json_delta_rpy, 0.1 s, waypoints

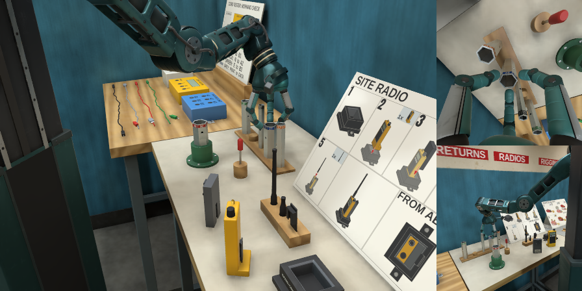R 275 471 111, 0 0 -100, -96 30 0, 40, tips 0 -28 152, 25 14 152, -24 14 152. Base. Camera 514 -451 482, -36 84 -42, 93 37 -5

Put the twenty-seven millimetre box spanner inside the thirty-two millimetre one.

{"arm": {"position": {"x": 0.0, "y": 0.0, "z": -4.0}, "rotation": {"roll": 0.1, "pitch": 0.0, "yaw": 0.5}, "grip": 0.21, "thumb": {"thumb_x": 0.0, "thumb_y": 5.1, "thumb_z": 0.0}, "index": {"index_x": -3.0, "index_y": -2.0, "index_z": 0.0}, "middle": {"middle_x": 3.9, "middle_y": -2.0, "middle_z": 0.0}}, "base": {"forward": -0.2, "left": 0.0, "turn_left": 0.0}}
